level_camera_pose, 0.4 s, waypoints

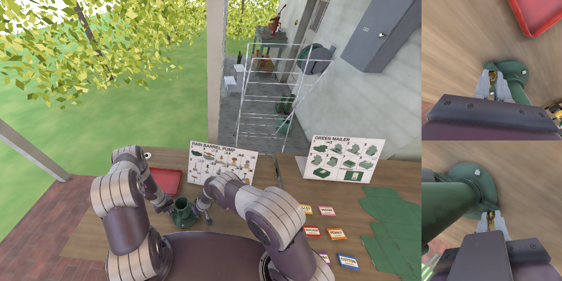R -67 900 301, -22 98 3, 81 17 56, 16. L -231 901 316, 20 98 -3, 82 -15 55, 16. Base. Camera 958, 0 72 69, 100 0 0
R483725325478598503581517556016 L442725329520598497582485555016 B500500500

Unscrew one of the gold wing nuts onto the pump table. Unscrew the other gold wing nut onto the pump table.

R483725325478597503548509587038 L443725329522597498549491587038
